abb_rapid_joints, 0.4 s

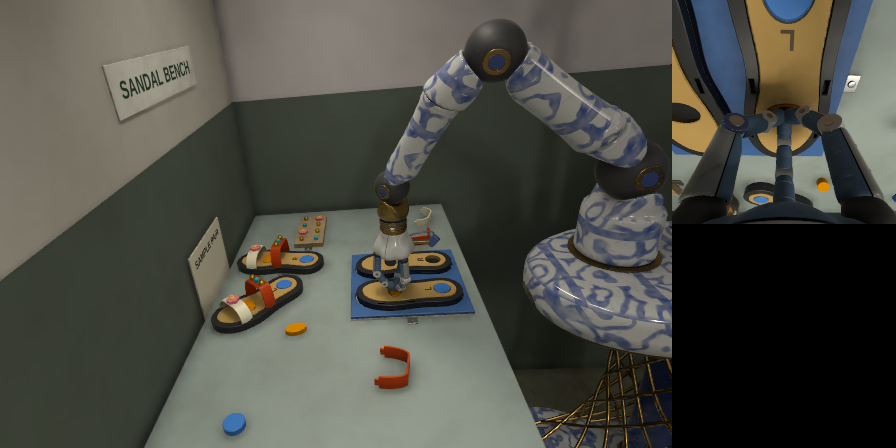R joints -4 43 -21 111 28 30 -97, 481 -96 41, 1 0 -100, 49 87 0, 0, tips 0 -6 143, 6 4 144, -5 3 144. Torso joints 572. Base. Camera 532 767 638, 8 -89 -44, -100 -4 -9
MoveAbsJ [-3.9,43.3,-20.7,111.0,28.4,30.4,-97.2], vmax, fine, tool0;
g_MoveTo 0.0;
Set_thumb [0.0,-6.4,143.3];
Set_index [5.8,3.6,143.5];
Set_middle [-5.3,3.5,143.6];
Set_torso [571.6];
Set_base [0.0,0.0,0.0];

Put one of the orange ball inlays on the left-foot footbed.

MoveAbsJ [-9.0,41.1,-23.6,110.2,27.8,34.0,-94.0], vmax, fine, tool0;
g_MoveTo 24.7;
Set_thumb [0.0,-23.1,146.3];
Set_index [20.3,11.8,146.2];
Set_middle [-20.3,11.6,146.3];
Set_torso [570.7];
Set_base [0.1,-0.1,0.0];
